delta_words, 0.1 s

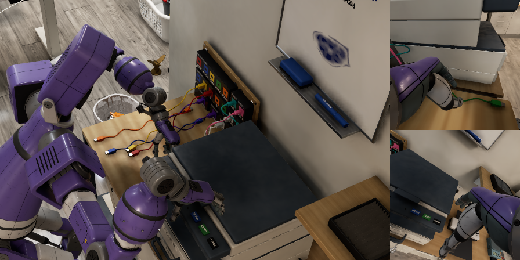R 54 1216 918, 0 100 0, 92 0 38, 96, tips 15 -12 123, 21 106 124, 4 106 125, -13 107 122. L -50 1567 1408, -26 86 -44, -85 2 53, 15, tips 15 -26 124, 15 -68 125, 6 -43 74, -10 -41 66. Base. Camera 1675, 3 71 70, 100 -4 0

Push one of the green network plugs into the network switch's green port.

R right 0 L left 20 down 21 near 37 tipnear 3 cw 15 tipleft 3 open 1t500500500i499500500m500500500r500500500
